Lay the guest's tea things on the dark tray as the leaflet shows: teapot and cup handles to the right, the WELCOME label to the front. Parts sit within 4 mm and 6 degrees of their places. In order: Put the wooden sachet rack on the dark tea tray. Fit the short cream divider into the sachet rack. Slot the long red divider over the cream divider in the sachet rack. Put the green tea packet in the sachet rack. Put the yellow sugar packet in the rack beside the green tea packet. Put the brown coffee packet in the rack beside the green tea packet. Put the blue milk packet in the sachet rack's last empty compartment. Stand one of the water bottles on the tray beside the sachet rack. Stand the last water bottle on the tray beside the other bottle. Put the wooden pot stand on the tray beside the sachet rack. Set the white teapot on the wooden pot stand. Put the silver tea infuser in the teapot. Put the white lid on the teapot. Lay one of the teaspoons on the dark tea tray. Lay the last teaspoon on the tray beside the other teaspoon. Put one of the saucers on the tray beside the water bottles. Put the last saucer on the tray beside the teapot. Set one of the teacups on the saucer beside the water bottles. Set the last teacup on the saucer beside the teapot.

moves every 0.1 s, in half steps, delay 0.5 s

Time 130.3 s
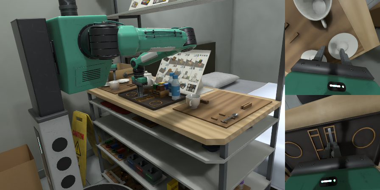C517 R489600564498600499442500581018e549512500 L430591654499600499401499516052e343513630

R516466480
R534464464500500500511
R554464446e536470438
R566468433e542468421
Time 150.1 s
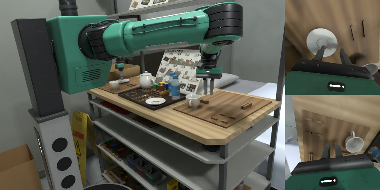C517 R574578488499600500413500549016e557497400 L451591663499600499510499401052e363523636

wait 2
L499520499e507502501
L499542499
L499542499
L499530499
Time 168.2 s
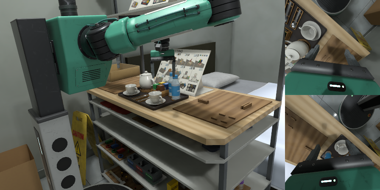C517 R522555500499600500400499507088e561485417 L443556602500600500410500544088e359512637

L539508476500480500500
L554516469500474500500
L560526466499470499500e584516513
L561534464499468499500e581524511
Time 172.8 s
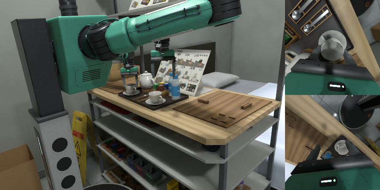C517 R522555500499600500400499507088e561485417 L474588585499600500401499516075e397532637

hold
hold
hold
hold
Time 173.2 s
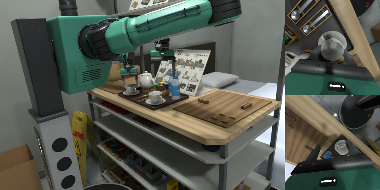C517 R522555500499600500400499507088e561485417 L473589585499600500401499516075e397532637

L499500499500500500513
hold
hold
hold
L499488499
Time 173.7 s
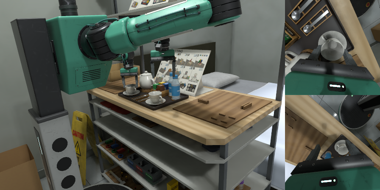C517 R522555500499600500400499507088e561485417 L473589585500600500401500516075e396532637

L499468499
L490448505500502500500
L475438512500508500500
L458434521500516500500
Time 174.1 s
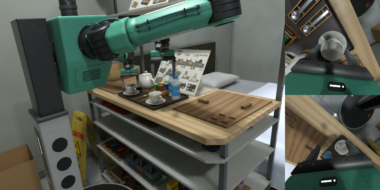C517 R522555500499600500400499507088e561485417 L473589585500600499401500516088e397532637

L444432530500522500500
L433432536501526501500
L429434537501528501500e417450504
L429442537500528500500
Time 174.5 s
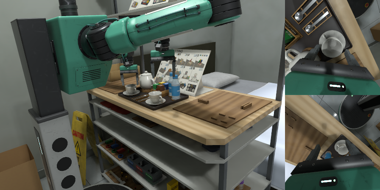C517 R522555500499600500400499507088e561485417 L473583585500600500401500516088e396529638

L429450537499528501500
L434462534500526503500
L446474528501520501500
L464486518500514500500
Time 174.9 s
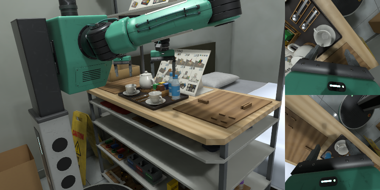C517 R522555500499600500400499507088e561485417 L462568592500600500405500531088e383520640

L485494507
hold
hold
hold
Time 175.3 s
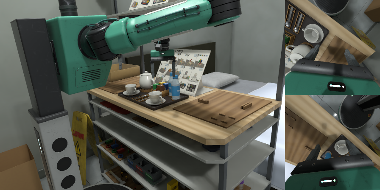C517 R522555500499600500400499507088e561485417 L447557600500600500414500551088e363512638

hold
L497498497
hold
hold
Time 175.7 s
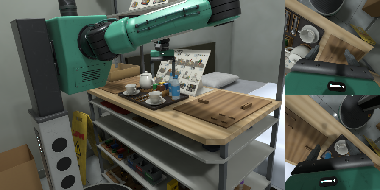C517 R522555500499600500400499507088e561485417 L442556603500600500417500556088e356511636

hold
hold
hold
hold
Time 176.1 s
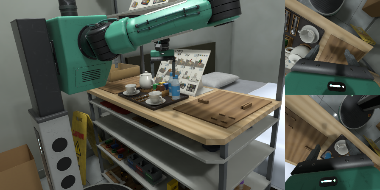C517 R522555500499600500400499507088e561485417 L442556603499600500417500556088e356511636

hold
hold
hold
hold
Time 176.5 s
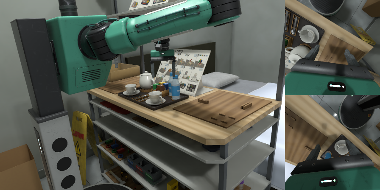C517 R522555500499600500400499507088e561485417 L442556603499600500417500556088e356511636

hold
hold
hold
hold
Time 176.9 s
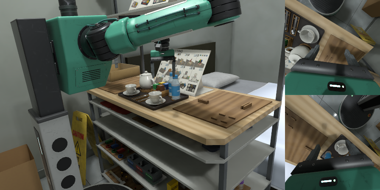C517 R522555500499600500400499507088e561485417 L442556603499600500417500556088e356511636

done
